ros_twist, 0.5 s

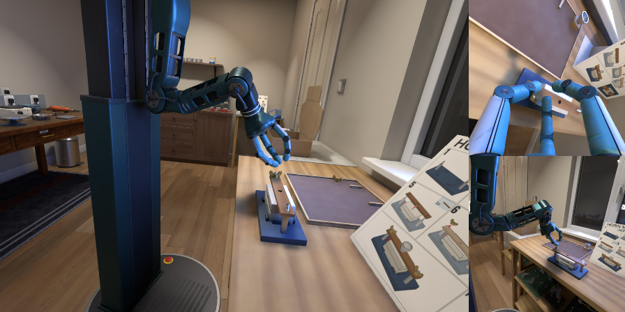R 404 24 128, 64 -9 -77, 25 -91 32, 21, tips 0 -19 152, 16 9 152, -17 10 152. Base. Camera 463 -604 309, -28 92 -29, 94 32 9

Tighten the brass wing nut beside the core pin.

twist: {linear: {x: 0.001, y: 0.000, z: -0.058}, angular: {x: 0.00, y: 0.00, z: 0.00}}
gripper: {position: 0.021}
thumb: {thumb_x: 0.000, thumb_y: 0.000, thumb_z: 0.000}
index: {index_x: 0.000, index_y: 0.000, index_z: 0.000}
middle: {middle_x: 0.000, middle_y: 0.000, middle_z: 0.000}
cmd_vel: {linear: {x: 0.000, y: 0.000}, angular: {z: 0.000}}
